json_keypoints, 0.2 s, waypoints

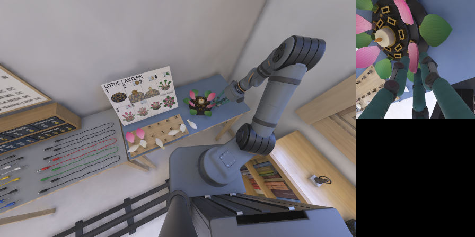R 469 -120 84, 12 43 -90, 38 -85 -36, 21. Base. Head -4 61. Camera 6 164 759, 48 -3 -88, -7 -100 0
{"arm": {"points": [454.8, -171.1, 191.2, 461.2, -102.0, 91.1, 476.7, -137.2, 76.3]}, "base": [0.0, 0.0, 0.000], "head": [-0.070, 1.066]}

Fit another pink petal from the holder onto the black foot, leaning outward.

{"arm": {"points": [450.0, -180.8, 220.9, 456.2, -111.6, 120.8, 471.8, -146.9, 106.0]}, "head": [-0.073, 1.065]}
